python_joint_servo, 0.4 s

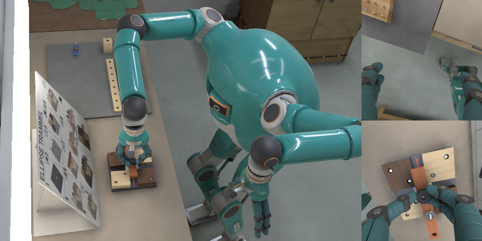R joints 135 28 -96 78 113 -77 101, 501 81 67, 0 1 -100, 89 -45 -1, 16, tips 0 -16 145, 12 15 146, -12 18 146. L joints 68 132 -30 106 -53 95 -78, 353 463 238, 0 0 -100, 0 -100 0, 126, tips 0 75 145, 12 -74 147, -12 -74 147. Torso joints 376. Base. Camera 930 986 1339, -37 -57 -73, -89 46 9
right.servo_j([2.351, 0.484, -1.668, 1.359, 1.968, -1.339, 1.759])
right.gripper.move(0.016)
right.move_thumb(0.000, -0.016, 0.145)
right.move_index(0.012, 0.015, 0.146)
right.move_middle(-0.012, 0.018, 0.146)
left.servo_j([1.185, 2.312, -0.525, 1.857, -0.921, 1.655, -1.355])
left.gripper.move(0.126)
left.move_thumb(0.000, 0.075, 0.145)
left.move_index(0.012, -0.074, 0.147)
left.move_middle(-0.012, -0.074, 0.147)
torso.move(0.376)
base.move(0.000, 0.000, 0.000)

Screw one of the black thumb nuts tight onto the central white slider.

right.servo_j([2.350, 0.482, -1.669, 1.355, 1.968, -1.339, 1.758])
right.gripper.move(0.024)
right.move_thumb(0.000, -0.019, 0.145)
right.move_index(0.012, 0.019, 0.146)
right.move_middle(-0.012, 0.023, 0.146)
